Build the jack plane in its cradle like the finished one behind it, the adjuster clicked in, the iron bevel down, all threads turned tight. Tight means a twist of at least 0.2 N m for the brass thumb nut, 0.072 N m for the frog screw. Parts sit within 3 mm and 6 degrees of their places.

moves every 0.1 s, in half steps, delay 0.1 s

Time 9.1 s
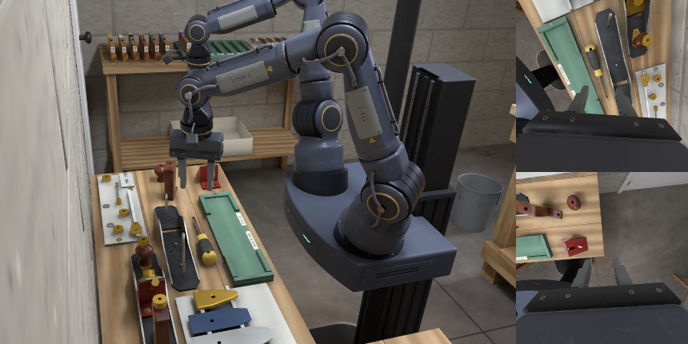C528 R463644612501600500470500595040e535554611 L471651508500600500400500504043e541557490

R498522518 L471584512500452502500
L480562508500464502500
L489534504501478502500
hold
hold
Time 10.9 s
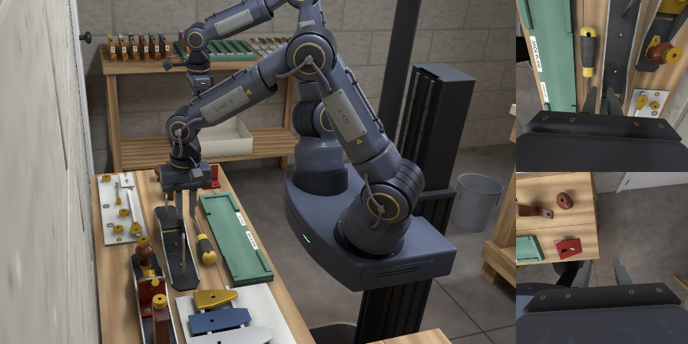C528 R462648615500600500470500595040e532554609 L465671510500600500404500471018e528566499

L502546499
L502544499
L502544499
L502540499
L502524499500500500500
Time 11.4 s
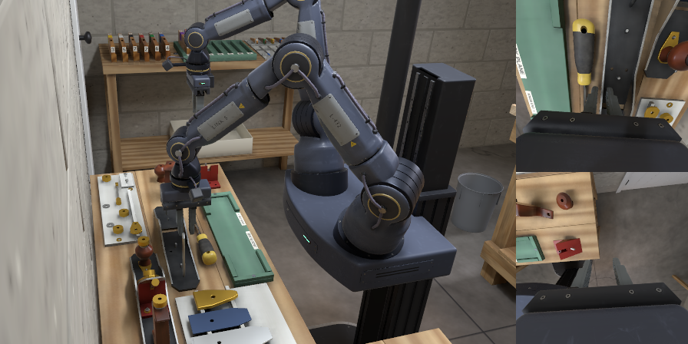C528 R462648615500600500470500595040e532554609 L465683510500600500404500471015e522571501

hold
hold
L502498499500500500485
hold
hold
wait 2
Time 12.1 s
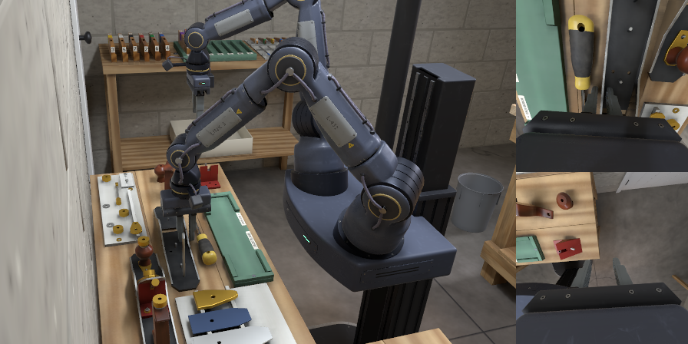C528 R462648615500600500470500595040e532554609 L465686510501600500404500471009e520573502

hold
hold
hold
L506474501
L514450503
L534434512
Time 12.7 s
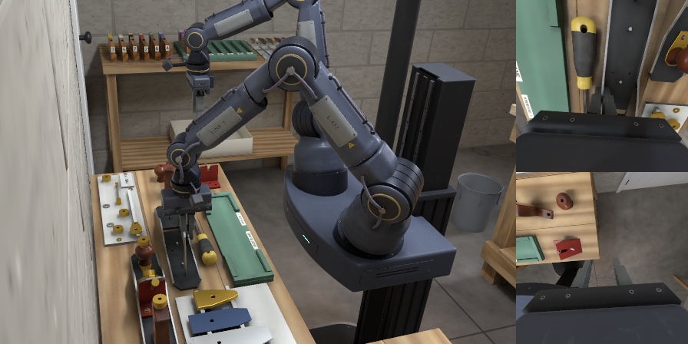C528 R462648615500600500470500595040e532554609 L466684510502600500404502471003e521572501

L565430519
L588448527
L594468528
L596490527
L592500528
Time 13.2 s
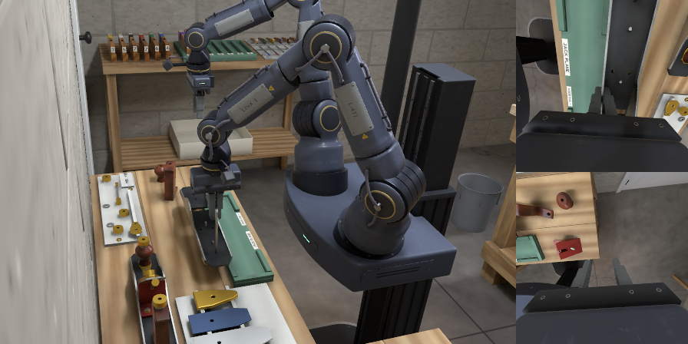C528 R462648615500600500470500595040e532554609 L484673517501600500404501471003e537561501

L577510522498498501500
L552514514
L529508507
hold
hold
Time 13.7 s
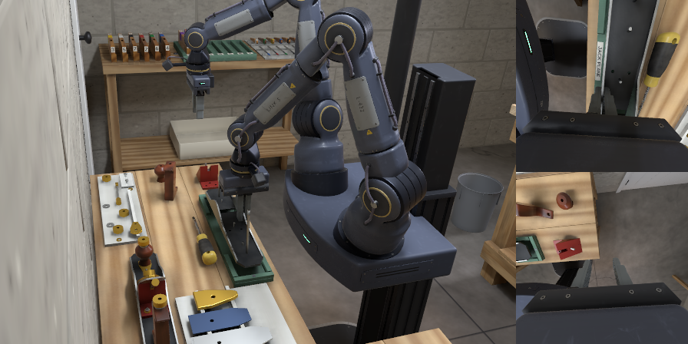C528 R462648615500600500470500595040e532554609 L499677521501600500405501470003e544557504

hold
L500508498
L500522498497500503500
L501524496496500501500
L500512498
L500508498
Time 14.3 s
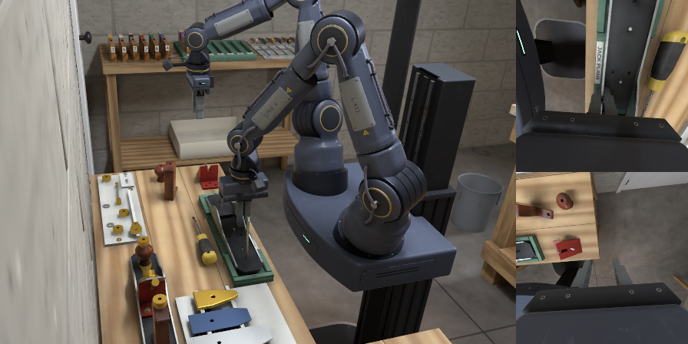C528 R462648615500600500470500595040e532554609 L499682521501600499405501470003e542559507

L500508498
hold
L500498498
hold
hold
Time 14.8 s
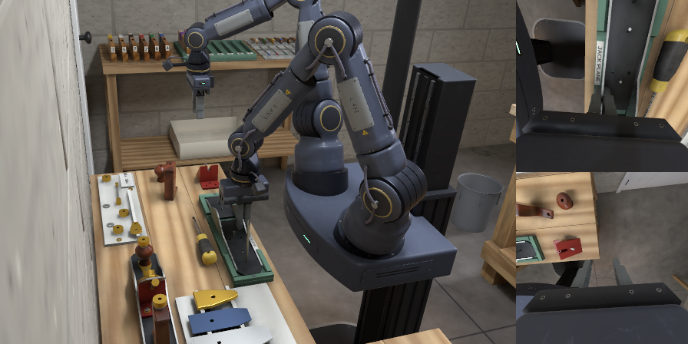C528 R462648615500600500470500595040e532554609 L499683521501600498405500470003e540560508

R502498525 L500504498500500500510
R501498556 L499500498
R500498586 L499480498
R499500602 L500456498
R501498609 L503438505
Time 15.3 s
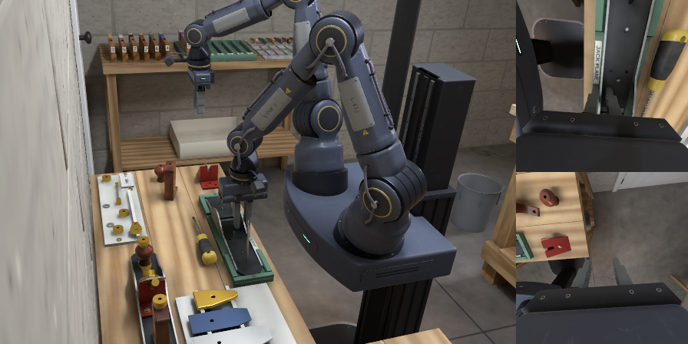C528 R461648628501600500470500595040e530554609 L498681521501600498405500470013e541560507

R503498610500500502500 L499434514500500500508
R501498591 L487438540
R501500568 L474446566500500500511
R501498533 L468460585
L466472593500500498509
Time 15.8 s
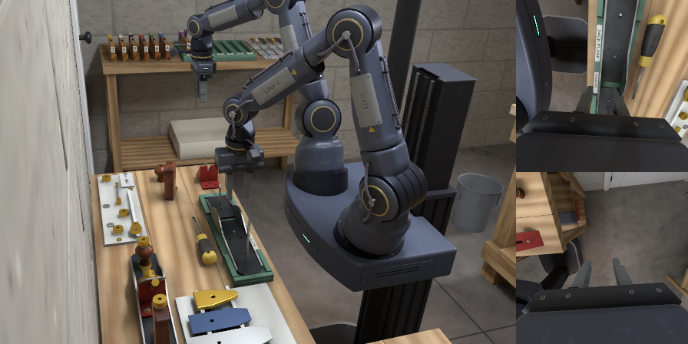C528 R461649651500600499470501595040e520557610 L494666531501600498405500470032e549556507

R502496499 L465480597502500500500
L463486596502500500510
L463492598
L463498596502500500510
L461504596
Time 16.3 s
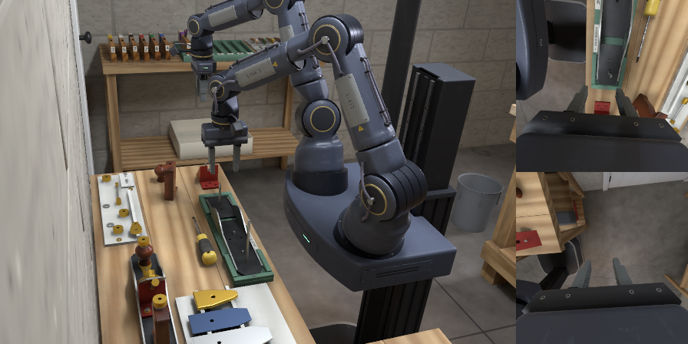C528 R461648652500600500470500595040e520558610 L484662556501600499405501470058e543563521

L461508596501500502505
L464516592
L467522587
L474524568502500500500
L483524547
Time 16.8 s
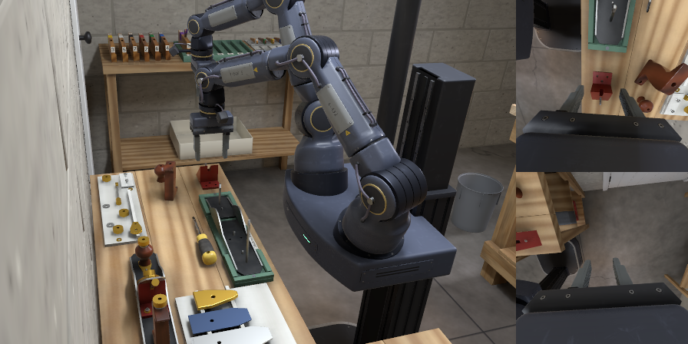C528 R461648652500600500470500595040e520557610 L474666580501600499405500470067e534578536

L493514523
hold
L500498498
hold
hold
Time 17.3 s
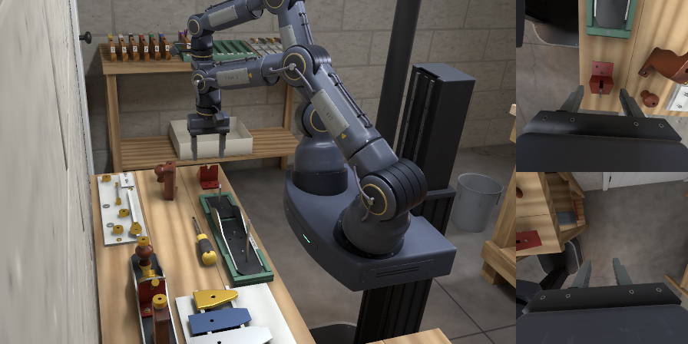C528 R461648651500600500470500595040e520557610 L472669585501600499405500470067e531584540

hold
L504514499
L506530499
L506540499
L504538499
L502538499
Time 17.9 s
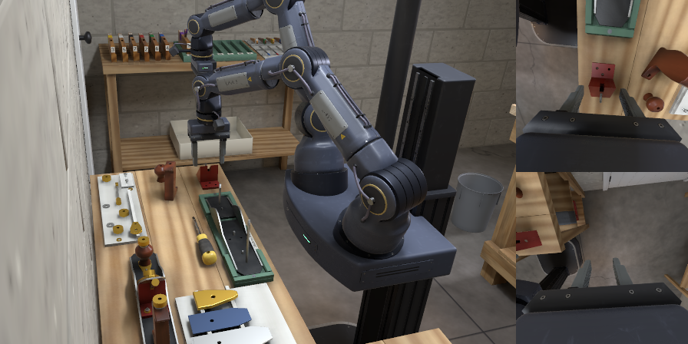C528 R461648651500600500470500595040e520557610 L473674585501600499405500470067e530586541

L500534498
L502520499502500500500
L502506499
hold
L502498499500500500460
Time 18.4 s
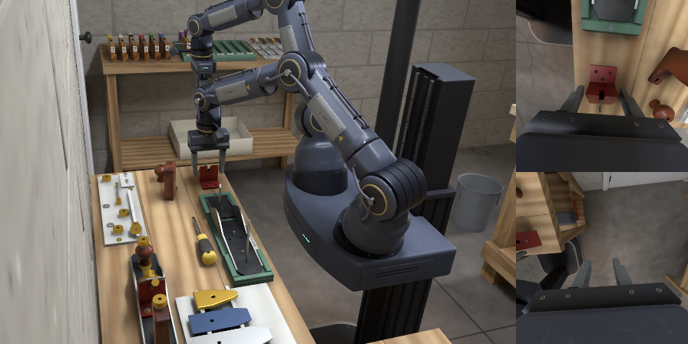C528 R461648651500600500470500595040e520557610 L473681585500600500405501470067e529588542

L502498499500500500460
L502498499500500502460
hold
hold
L502498499500500500460
L502498499500500500490
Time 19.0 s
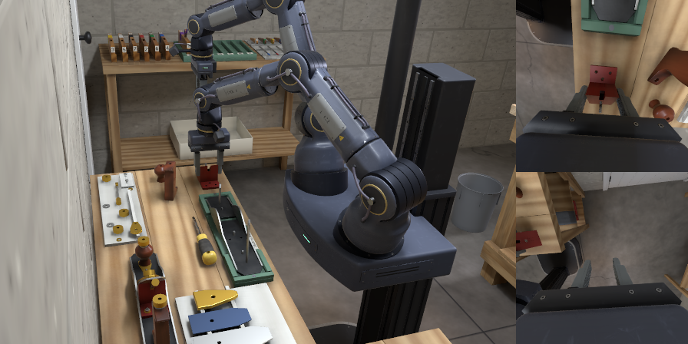C528 R461648651500600500470500595040e520557610 L473681585500600500405500470053e529588542

L502498499500500500490
L502498499500500500490
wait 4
L502474499
L503446497
L506422481
L513414460
L519420435
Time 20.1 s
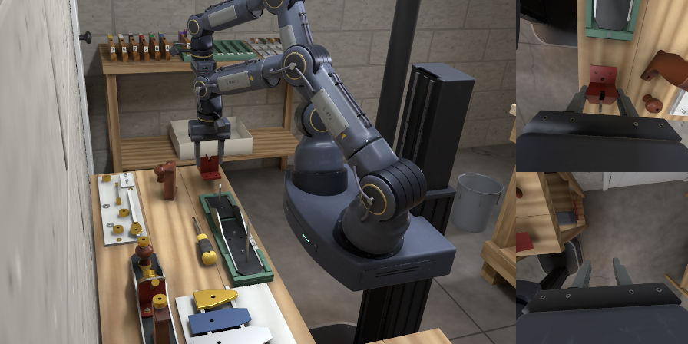C528 R461648652500600500470500595040e520557610 L473670582500600500405500470053e531584540

L525434418
L530454406
L529464400
L530474396
L532482399
